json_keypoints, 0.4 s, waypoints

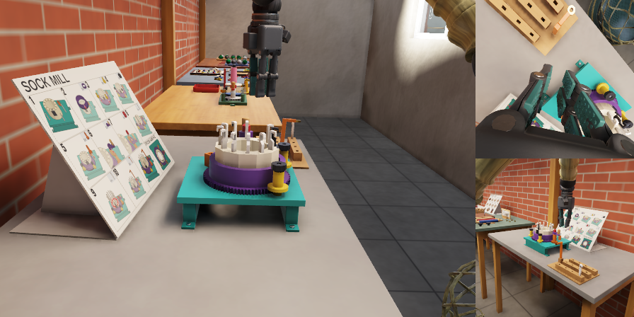R 631 -251 212, 0 1 -100, -46 89 1, 20. Base. Camera 657 751 346, 3 -95 -30, -100 -4 3
{"arm": {"points": [631.3, -252.7, 332.5, 640.2, -269.2, 212.2, 621.8, -233.7, 212.7]}, "base": [0.0, 0.0, 0.000]}

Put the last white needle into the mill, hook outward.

{"arm": {"points": [586.3, -345.1, 310.4, 603.0, -357.4, 190.2, 568.0, -332.5, 190.5]}, "base": [-0.2, 0.0, 0.000]}
